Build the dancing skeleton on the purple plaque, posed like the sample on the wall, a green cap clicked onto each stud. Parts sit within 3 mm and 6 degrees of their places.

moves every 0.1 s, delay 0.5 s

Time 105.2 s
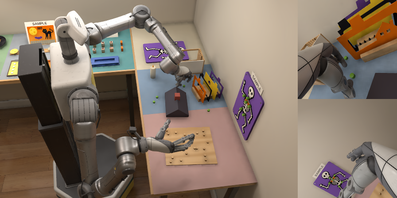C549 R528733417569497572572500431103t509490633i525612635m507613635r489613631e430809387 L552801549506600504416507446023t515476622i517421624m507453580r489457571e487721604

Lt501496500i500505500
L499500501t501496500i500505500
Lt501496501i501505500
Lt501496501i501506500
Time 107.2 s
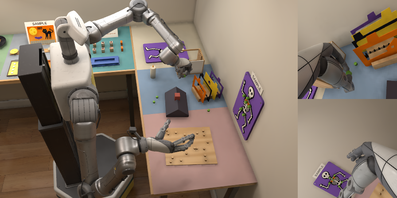C549 R528733417569497572572500431103t509490633i525612635m507613635r489613631e430809387 L551785553506600503416507446002t517464622i519438624m507453573r489456565e483711609

L489499554500494500500
L489500554500493500500
L488501554501493500500
L488503553501493500500
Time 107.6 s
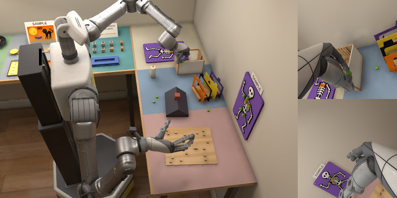C549 R528733417569497572572500431103t509490633i525612635m507613635r489613631e430809387 L548771570506600504421507439002t517463623i519438624m507453573r489456565e472703620

L489508552501493500500
L489515550500494500500
L490524547500494500500
L491531543500495500500
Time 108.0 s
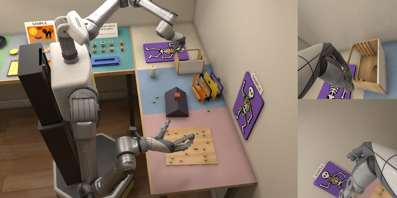C549 R528733417569497572572500431103t509490633i525612635m507613635r489613631e430809387 L544770593505600504427507432002t517464623i519438624m507453573r489456565e458702630

L492536534501496499500
L494538526501497499500
L496536516500498499500e505514500
L498531508
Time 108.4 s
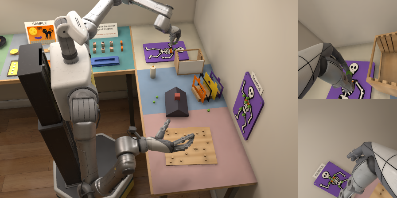C549 R528733417569497572572500431103t509490633i525612635m507613635r489613631e430809387 L540774614504600505433507426002t517464623i519438624m507453573r489456565e447703637

L498522502500499500500
L498514500
hold
L499501499
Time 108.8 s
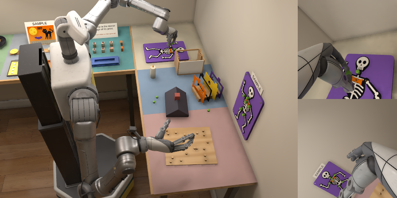C549 R528732417569497572572500431103t509490633i525612635m507613635r489613631e431809387 L537789630504600505438507422002t517464623i519438624m507453573r489456565e443710640

hold
hold
hold
hold
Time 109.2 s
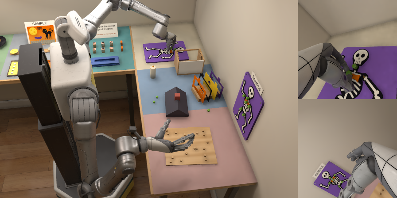C549 R528733417569497572572500431103t509490633i525612635m507613635r489613631e430809387 L537799632504600505439506421002t517464623i519438624m507453573r489456565e445714639

Lt500495498i501504499m500500501r500500501
L500498499
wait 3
L499501500
L498502501501500500500
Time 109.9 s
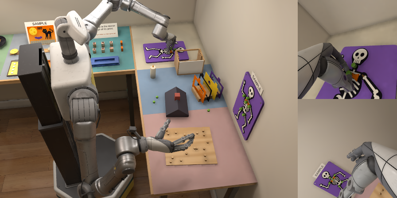C549 R528733417569497572572500431103t509490633i525612635m507613635r489613631e430809387 L537800632504600505439507421002t517464623i519438624m507453573r489456565e445714639

L498503500
L499503500
L500503500t499496499i500505498
L499502500
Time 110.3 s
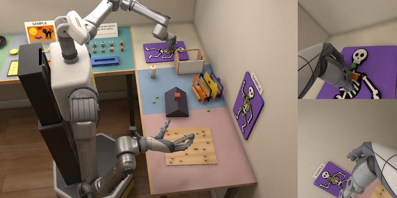C549 R528733417569497572572500431103t509490633i525612635m507613635r489613631e430809387 L537800632504600505439507421002t517463622i519437625m507453574r489456566e445714639

L499501499
hold
hold
hold
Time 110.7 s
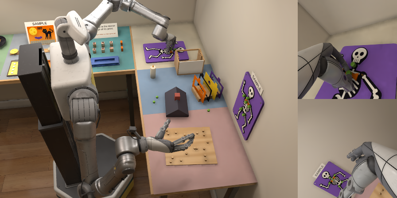C549 R528732417569497572572500431103t509490633i525612635m507613635r489613631e430809387 L536801632504600506439507421002t517463622i519437625m507453574r489456566e446714639

L499500500t500498499i501502499
Lt500500501i500501500
Lt500501500i500499500
hold
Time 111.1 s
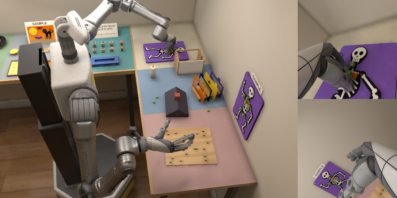C549 R528732417569497572572500431103t509490633i525612635m507613635r489613631e430809387 L537802632504600506439507421002t517463622i519438625m507453574r489456566e446715639

Lt500501500i500499500
L499498499t500501500i500498500
L499492499t499505500i499494500
L500485499t499509499i499491499m500500502r500501503
L501474498500501499500t498510500i498490499m500500505r500501504
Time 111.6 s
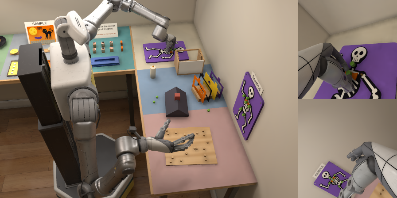C549 R528732417569497572572500431103t509490633i525612635m507613635r489613631e430809387 L537802632504600506439507421003t517464623i519437625m507453574r489456566e446715639

L502465494500502499500t499509500i499491499m500500505r500501504
L505459486500505500500t499505500m500500504r500500503
L509456478500507500500t500502500
L513459470500510500500
L515465463500512501500
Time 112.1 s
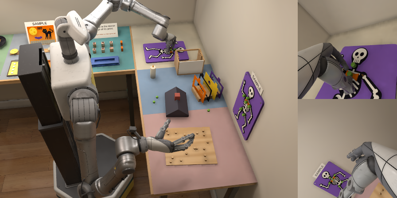C549 R528733417569497572572500431103t509490633i525612635m507613635r489613631e430809387 L537800632504600506439507421011t516469622i518431625m507453574r489456566e445714639

L518473459500514501500
L519480456500514500500
L520487454499515500500
L520492453499516500500
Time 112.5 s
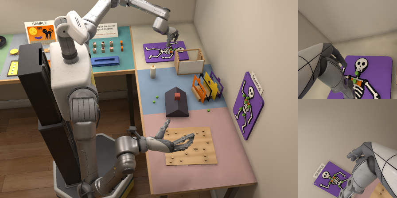C549 R528732417569497572572500431103t509490633i525612635m507613635r489613631e430809387 L539784627505600506434508425023t515477622i517422624m507453580r489457571e444707639

L521496452500516500500e526500485
L520498452500516499500e526500484
L520499452500516499500
L521500453499516499500
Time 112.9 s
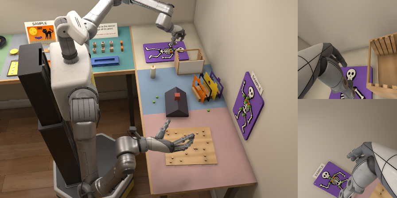C549 R528733417569497572572500431103t509490633i525612635m507613635r489613631e430809387 L546772610506600505421507439023t515477622i517422624m507453580r489456571e450703636

L520507454499516500500
L518515456499515500500
L515527463500512500500
L513537471500510499500
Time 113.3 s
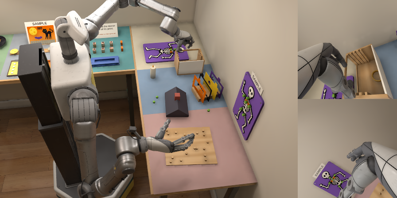C549 R528733417569497572572500431103t509490633i525612635m507613635r489613631e431809387 L555770590506600504409507458023t515477622i517422624m507453580r489456571e460703629

L509544480499507499500
L505544487499505499500
L502538493
L500531497500501499500
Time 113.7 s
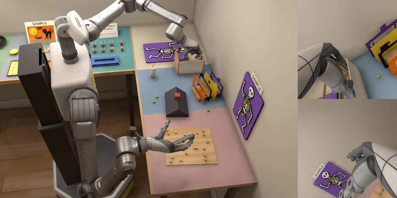C549 R528733417569497572572500431103t509490633i525612635m507613635r489613631e430809387 L563773570506600502402506480023t515477622i517422624m507453580r489456571e471707622

L499522499
L498514500
L499505501
L499501501
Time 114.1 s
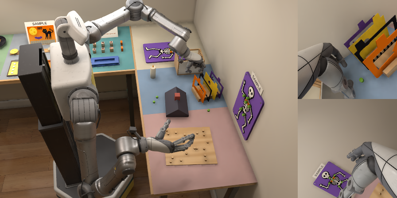C549 R528733417569497572572500431103t509490633i525612635m507613635r489613631e430809387 L568790560506600501401506491023t515477622i517422624m507453580r489456571e478717616

hold
hold
hold
hold
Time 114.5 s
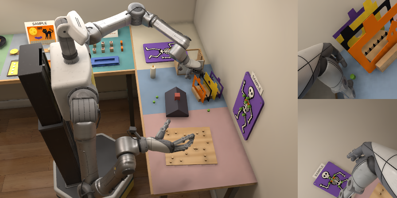C549 R528733417569497572572500431103t509490633i525612635m507613635r489613631e430809387 L568800559507600501401507492023t515477622i517422624m507453580r489456571e480723614

L498500501
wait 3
L499502500t500496500i500504500
L499505500t501495500i501505500
L499507500t501495500i501505500
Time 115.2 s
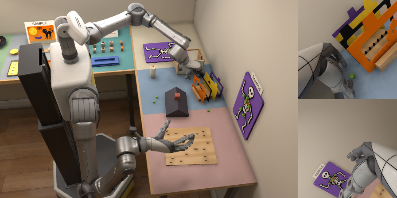C549 R528733417569497572572500431103t509490633i525612635m507613635r489613631e430809387 L568801559507600501401507492023t515477622i517422624m507453580r489456571e479723614

L499508500t501495500i501505500
L499507500499500500500t501495500i500505500
L499505500t501495500i500505500
L499502500t501495500i500505500
Lt501495500i501505500
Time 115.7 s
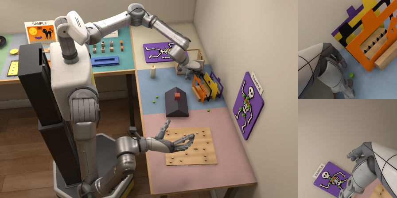C549 R528733417569497572572500431103t509490633i525612635m507613635r489613631e430809387 L568802559507600501401507492019t516474622i517425624m507453580r489456571e480724614

Lt501495500i501505500
Lt501495500i501505500
Lt501495500i500505500
Lt500498499i500502499
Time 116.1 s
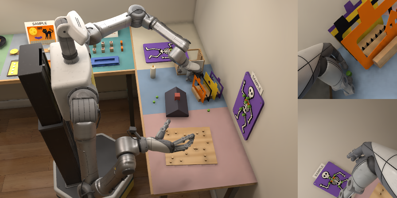C549 R528733417569497572572500431103t509490633i525612635m507613635r489613631e430809387 L568805559507600500401507492010t517468622i518431624m507453580r489456571e480726614

L499499501t500497498i500504497m500500497r500500497
L499498501t500497498
L499492500t501494499i501506498m500500496r500500497
L499484500i501505499m500500497r500500497
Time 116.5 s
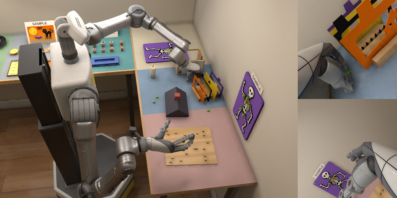C549 R528733417569497572572500431103t509490633i525612635m507613635r489613631e430809387 L568805559507600500401507492003t517463622i519436624m507453580r489456571e480726614

L498472502m500500497r500500497
L497461504m500500497
L495452508m500500497r500499498
L493449513
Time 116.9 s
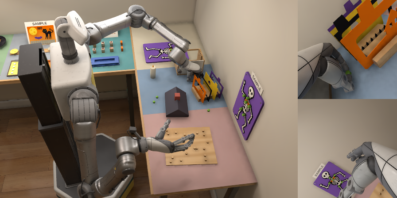C549 R528733417569497572572500431103t509490633i525612635m507613635r489613631e430809387 L568805559507600500401507492002t517463622i519437623m507453578r489456569e480726614

L490450521500499501500
L486455528500498501500
L482469537500497500500
L479483545500497500500
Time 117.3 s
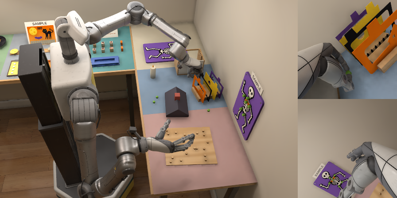C549 R528733417569497572572500431103t509490633i525612635m507613635r489613631e430809387 L568795560507600500401507492001t518462623i519436624m507453574r490456565e478720616

L476494550500497501500
L476498551500497500500
L476499551500497500500
L476500550500497500500e463495518
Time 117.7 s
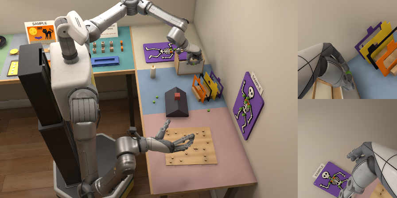C549 R528733417569497572572500431103t509490633i525612635m507613635r489613631e430809387 L564775568507600500401507491001t518462623i519436624m507453572r489455564e471708622

L477505549500497501500
L478512548500497501500
L480523544500497500500
L482532538500497500500
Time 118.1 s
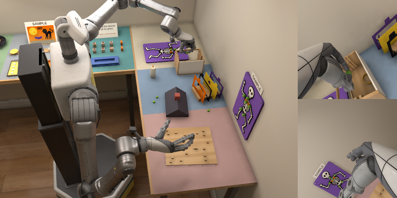C549 R528733417569497572572500431103t509490633i525612635m507613635r489613631e430809387 L556770588507600501401507486001t518462623i519436624m507453572r489455564e456706633

L485540530
L489542521500498500500
L493539513
L496532506
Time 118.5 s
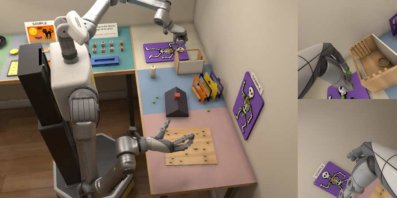C549 R528732417569497572572500431103t509490633i525612635m507613635r489613631e430809387 L546773609507600501402507482001t518462623i519436624m507453572r489455564e441705640

L498523502
L499514499
L499506499
hold
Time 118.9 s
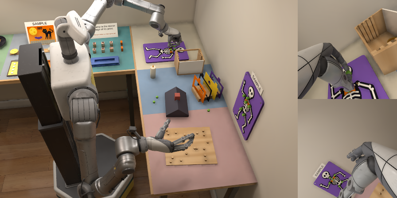C549 R528732417569497572572500431103t509490633i525612635m507613635r489613631e430809387 L541788622507600501402507479001t518462623i519436624m507453572r489455564e435711643

hold
hold
hold
hold
